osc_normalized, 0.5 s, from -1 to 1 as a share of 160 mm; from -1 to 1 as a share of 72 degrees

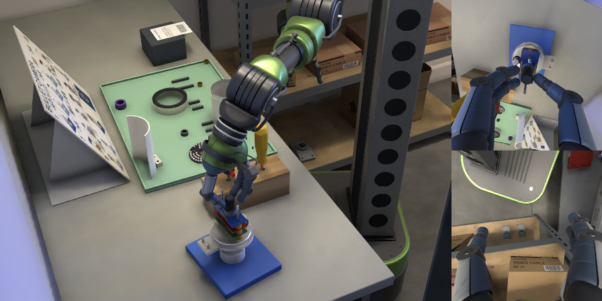R 116 -245 656, 6 15 -99, 91 40 12, 126, tips 0 -75 146, 12 74 147, -12 74 147. L 342 730 1041, -3 -3 -100, 81 59 -4, 22, tips 0 20 146, 12 -20 147, -12 -18 146. Base. Camera 298 1639 1902, 4 -77 -63, -100 -1 -4

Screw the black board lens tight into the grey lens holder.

[0.000, 0.000, 0.000, 0.000, 0.000, 0.000, -1.00, 0.000, 0.000, 0.000, 0.000, 0.000, 0.000, 0.000, 0.000, 0.000, 0.006, 0.006, 0.003, -0.001, 0.000, 0.038, 0.63, 0.000, 0.000, 0.000, 0.000, 0.001, -0.007, 0.000, 0.000, 0.000, 0.000, 0.000, 0.000]
